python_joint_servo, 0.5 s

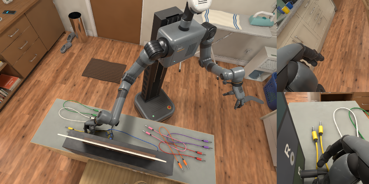R joints -14 28 41 84 -5 -80 129, 208 -784 38, 38 -39 -84, -89 -40 -22, 12, tips 17 26 124, 25 66 125, 6 44 75, -13 40 67. L joints 9 17 -18 125 4 -93 26, 524 186 164, 0 0 -100, -100 0 0, 96, tips 17 13 122, 29 -106 123, 6 -107 125, -18 -107 121. Torso joints 713. Base. Camera 608 -681 1076, -43 30 -85, 50 86 5
right.servo_j([-0.243, 0.480, 0.720, 1.472, -0.088, -1.398, 2.249])
right.gripper.move(0.012)
right.move_thumb(0.017, 0.026, 0.124)
right.move_index(0.025, 0.066, 0.125)
right.move_middle(0.006, 0.044, 0.075)
right.move_ring(-0.013, 0.040, 0.067)
left.servo_j([0.156, 0.292, -0.307, 2.182, 0.074, -1.630, 0.451])
left.gripper.move(0.096)
left.move_thumb(0.017, 0.013, 0.122)
left.move_index(0.029, -0.106, 0.123)
left.move_middle(0.006, -0.107, 0.125)
left.move_ring(-0.018, -0.107, 0.121)
torso.move(0.713)
base.move(0.000, 0.000, 0.000)

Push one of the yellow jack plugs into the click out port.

right.servo_j([-0.271, 0.456, 0.736, 1.548, -0.086, -1.437, 2.234])
right.gripper.move(0.011)
right.move_index(0.025, 0.065, 0.125)
right.move_middle(0.006, 0.044, 0.074)
left.servo_j([0.153, 0.293, -0.305, 2.185, 0.076, -1.630, 0.450])
base.move(0.000, 0.000, -0.001)
